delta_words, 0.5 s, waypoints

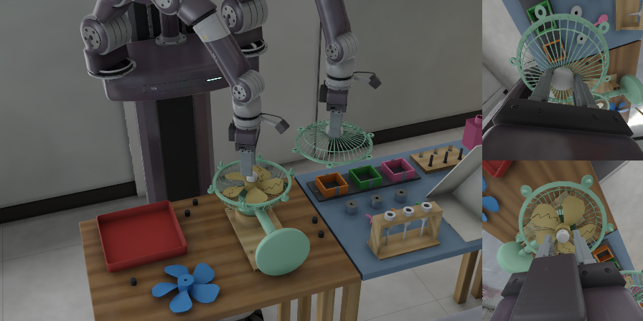R -6 877 1267, -1 100 0, 15 0 99, 42. L 221 825 1355, -1 100 0, -20 0 -98, 42. Base. Camera 1792, -2 56 83, 100 3 0

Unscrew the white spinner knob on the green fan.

R right 11 down 2 near 3 cw 7 L left 1 tipaway 0 close 10 B500500500
